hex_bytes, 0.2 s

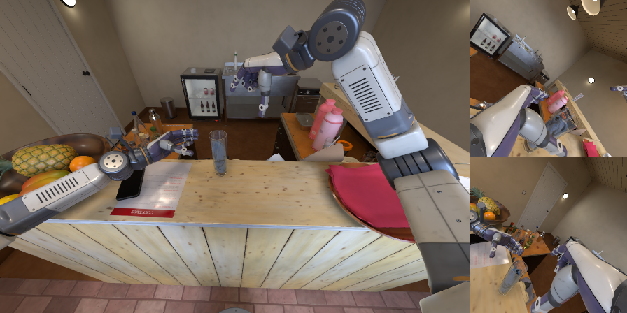R 31 169 417, -27 95 16, -64 -30 71, 72, tips 15 -12 123, 15 106 123, 6 44 75, -10 40 66, -21 39 60. L -143 316 426, 100 7 6, 6 0 -100, 96, tips 15 12 123, 21 -106 124, 4 -106 125, -13 -107 121, -27 -101 104. Base. Head 2 42. Camera 1583, 0 67 74, 100 0 0

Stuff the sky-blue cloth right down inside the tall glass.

8008008008008008004158008008008008008008008008008008008008008008008357FB7C5800800800000800800800800800800800800800800800800800800800800800800800800
